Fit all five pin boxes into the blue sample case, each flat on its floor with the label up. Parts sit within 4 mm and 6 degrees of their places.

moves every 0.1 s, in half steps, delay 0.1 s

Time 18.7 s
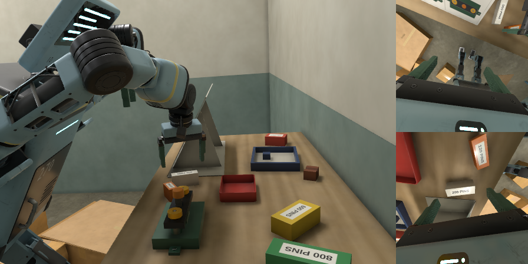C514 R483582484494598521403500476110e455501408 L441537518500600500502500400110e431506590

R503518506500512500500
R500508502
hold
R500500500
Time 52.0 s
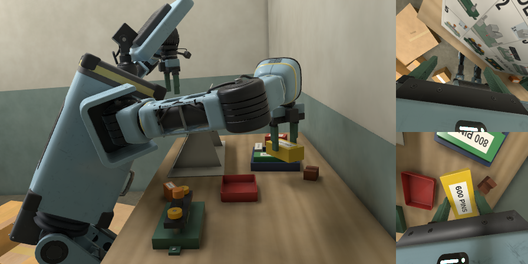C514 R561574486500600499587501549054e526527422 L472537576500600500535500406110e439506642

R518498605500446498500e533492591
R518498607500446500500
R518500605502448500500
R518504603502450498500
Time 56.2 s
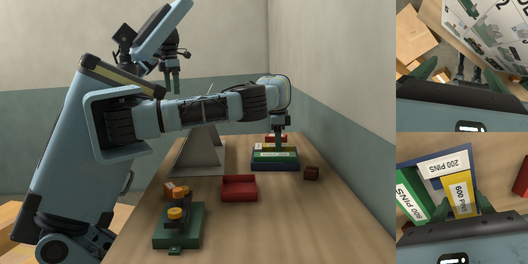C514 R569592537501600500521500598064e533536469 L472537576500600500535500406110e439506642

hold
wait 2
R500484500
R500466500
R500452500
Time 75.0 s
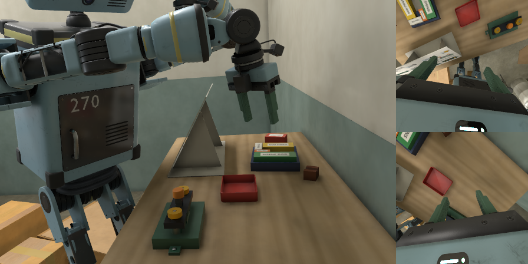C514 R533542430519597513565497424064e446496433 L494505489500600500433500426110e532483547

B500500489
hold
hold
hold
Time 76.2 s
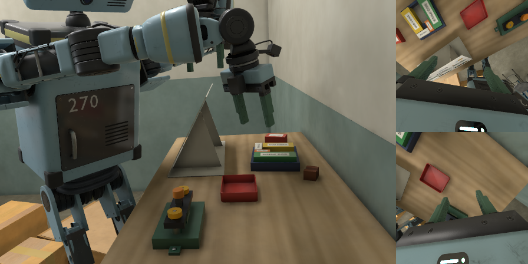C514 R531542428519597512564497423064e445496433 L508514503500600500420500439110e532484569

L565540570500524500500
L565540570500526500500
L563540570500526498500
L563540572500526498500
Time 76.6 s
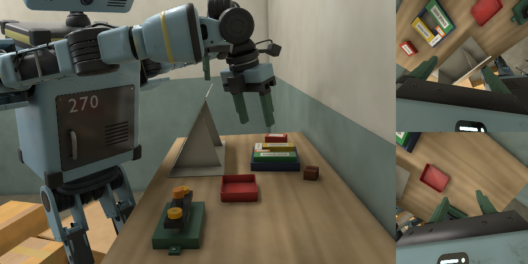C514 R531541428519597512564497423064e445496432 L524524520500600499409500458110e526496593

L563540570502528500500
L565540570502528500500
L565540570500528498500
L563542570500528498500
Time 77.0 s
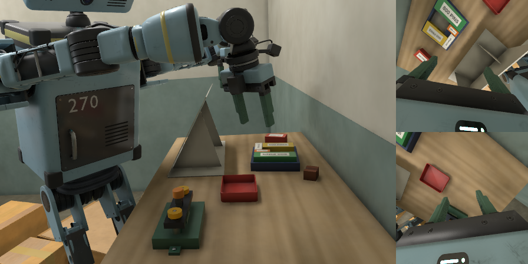C514 R531541428519597512564497423064e445496432 L536532534500600500403499475110e519501604

L563542568500528500500
L563544568500528500500
L562546566502526498500
L560550567502526498500
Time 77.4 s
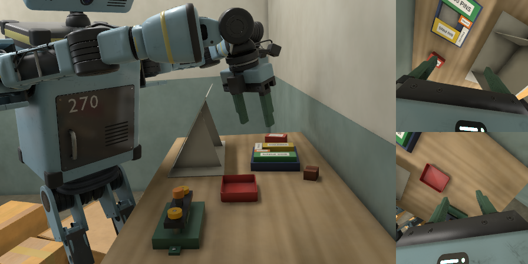C514 R531541428519597512564497423064e445496432 L550541550499600499400499496110e511504613

L560552567500528498500
L558556565500528498500
L556558561500526498500
L554564557500524500500
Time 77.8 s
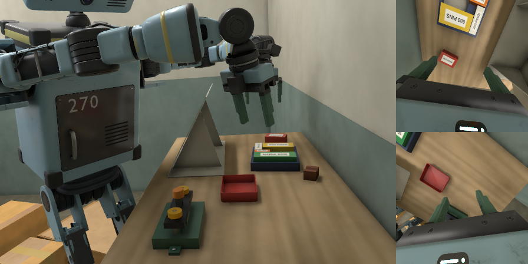C514 R531541428519597512564497423064e445496432 L564555566500600500402500519110e507504618

L551568555500524500500
L549574552500524498500
L542576544500522498500
L533574533500518498500
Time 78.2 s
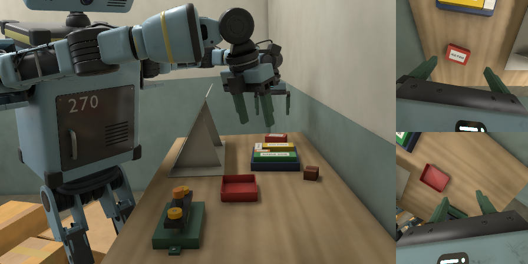C514 R531541428519597512564497423064e445496432 L575571578499600500407500536110e508505616

L524568522500514498500
L515556513500510500500
L509540505500506500500
L504520502
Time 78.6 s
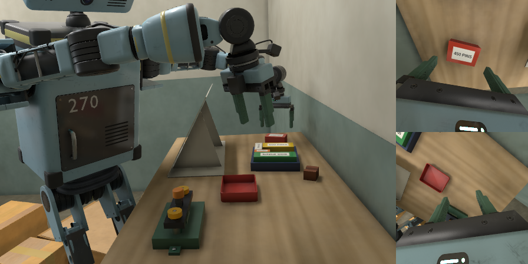C514 R531541428519597512564497423064e445496432 L579584581499600499410500544110e511506613

hold
hold
hold
hold
L498512498
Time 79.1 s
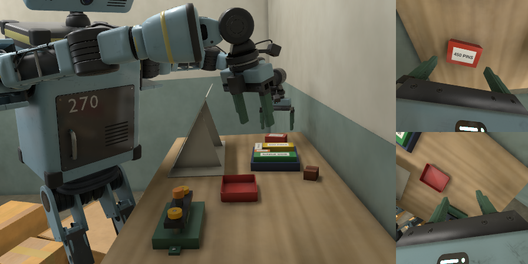C514 R531541428519597512564497423064e445496432 L579584581500600499410500544110e512506613

L498526496
L498532496500500498500
L500532498
L500528500
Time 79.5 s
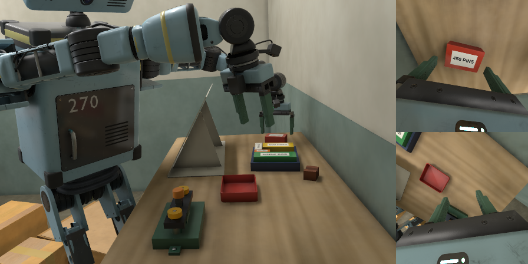C514 R531541428519597512564497423064e445496432 L578591581501600499410501544110e513507612

L500520500
L500510500
hold
hold
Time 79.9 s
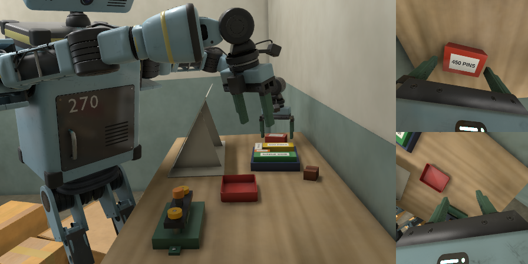C514 R531541428519597512564497423064e445496432 L578593581501600499410501544110e513508611

L500500502502500500461
hold
hold
hold
hold
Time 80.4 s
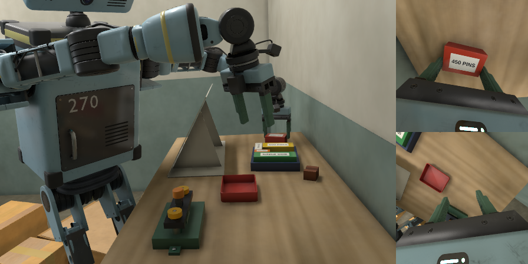C514 R531541428519597512564497423064e445496432 L578594581501600500410501544082e513508611

hold
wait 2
L500482498500498500500
L500460496
L496436482498496500500
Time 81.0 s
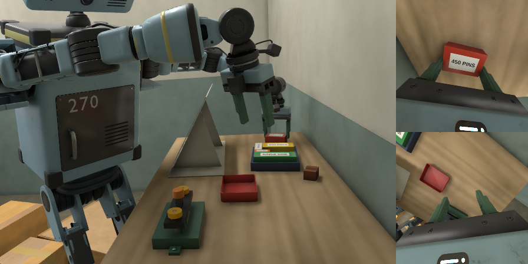C514 R531542428519597512564497423064e445496432 L578592581501600500410500543082e513508611

L493426465498492500500
L491434443500490500500
L489450423500490502500
L488468411500490502500
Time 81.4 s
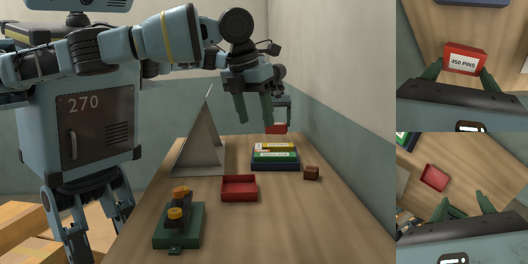C514 R531541428519597512564497423064e445496432 L576577571501600500407501537082e513506612

L485482405500490500500
L485492401500490500500
L485498401500490500500
L485504403500490500500
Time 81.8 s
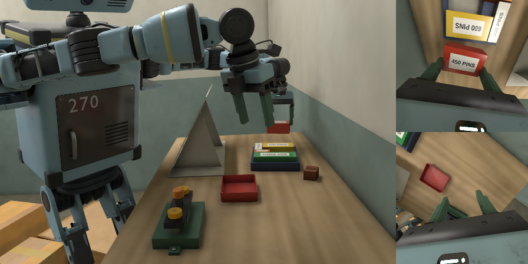C514 R531541428519597512564497423064e445496432 L573573550500600500405500530082e520508603

L485506407498490500500e533504449
L486510417498492500500
L490514433500494500500
L492524457
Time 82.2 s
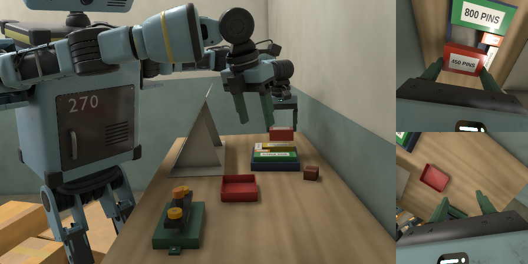C514 R531541428519597512564497423064e445496433 L570575531500600500403500523082e527509592

L496522474
L497512490
hold
hold
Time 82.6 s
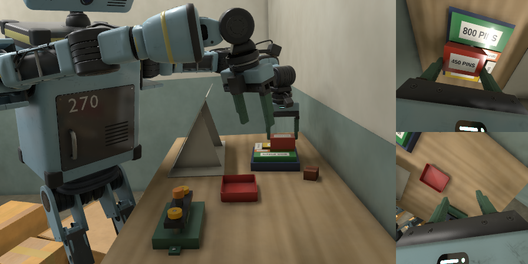C514 R531541428519597512564497423064e445496433 L570579526500600501403500523082e528511590

hold
L500500500
L500504500498498498500
L500508500
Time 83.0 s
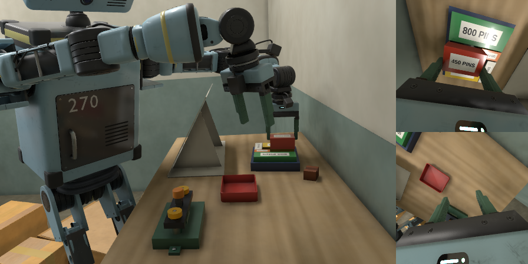C514 R531541428519597512564497423064e445496433 L570579526500600500403500522082e528511590

L500508502
L502508500
L500510500
L500510500
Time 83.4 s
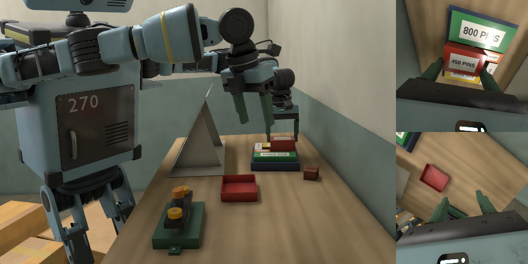C514 R531541428519597512564497423064e445496433 L570582526501600500402501522082e528511590

L500510500
L500510500
L500510500
L500508500
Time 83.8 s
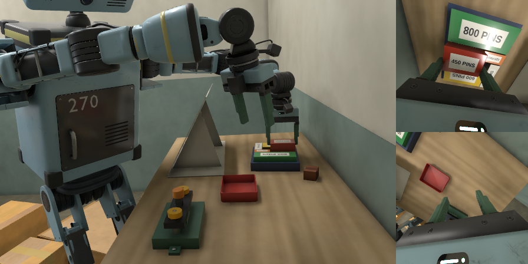C514 R531541428519597512564497423064e445496433 L570584526501600500402501522082e528512590

L498508500
L498510500
L500510500
L500510500
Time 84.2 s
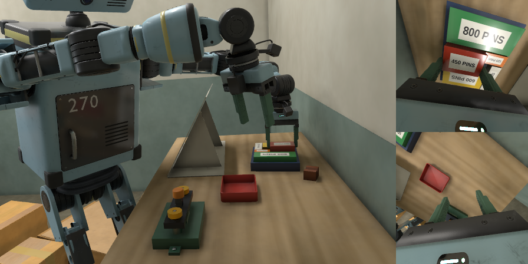C514 R531541428519597512564497423064e445496433 L570587526501600500402501522082e528513589

L500510500
L500510500
L500510500
L500510500
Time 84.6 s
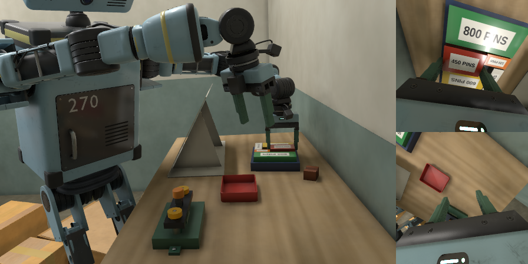C514 R531541428519597512564497423064e445496433 L570590526501600500402501522082e528514589

L500508500
L500506498
hold
L498500500
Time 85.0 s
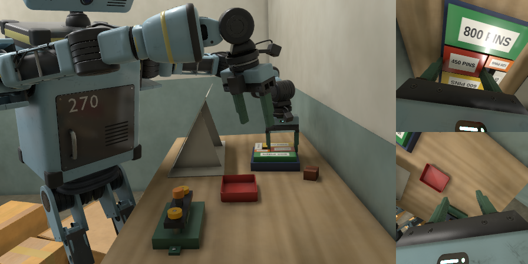C514 R531541428519597512564497423064e445496433 L570591526501600500402501522082e528514588

hold
hold
L500500500500500500510
hold
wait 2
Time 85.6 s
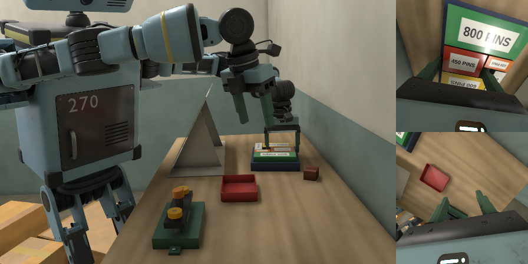C514 R531541428519597512564497423064e445496433 L570591526501600500402501522092e528514588

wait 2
L500480500
L500454502
L503428508
L506412518
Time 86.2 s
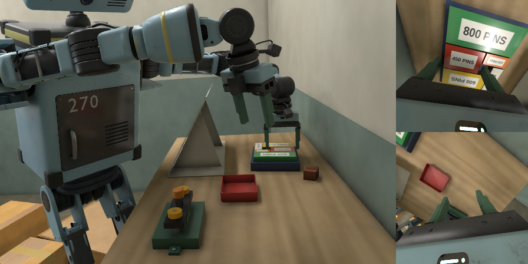C514 R531541428519597512564497423064e445496433 L570584526501600499402501522092e527512591

L511416527
L513428535
L511448531
L510464525
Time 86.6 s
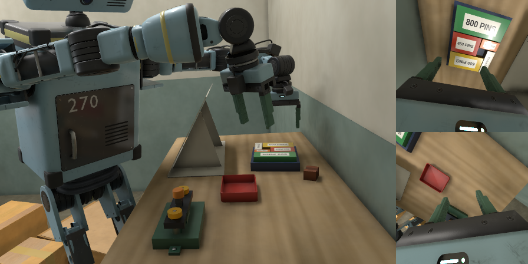C514 R531541428519597512564497423064e445496433 L572567533501600499402501522092e525508596

L505484514
L502494504
hold
hold
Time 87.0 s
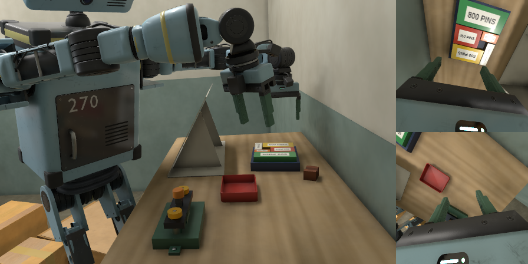C514 R531542428519597512564497423064e445496433 L573564535501600500402501522092e524507597

hold
hold
hold
hold
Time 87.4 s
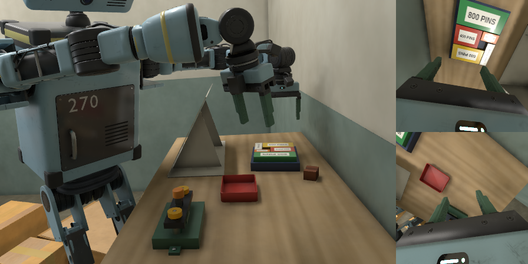C514 R531541428519597512564497423064e445496433 L573564535501600500402501522092e525507596

hold
hold
hold
hold
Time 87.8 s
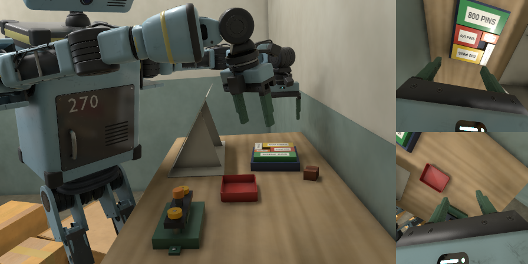C514 R531541428519597512564497423064e445496433 L573564535501600500402501522092e525507596

done
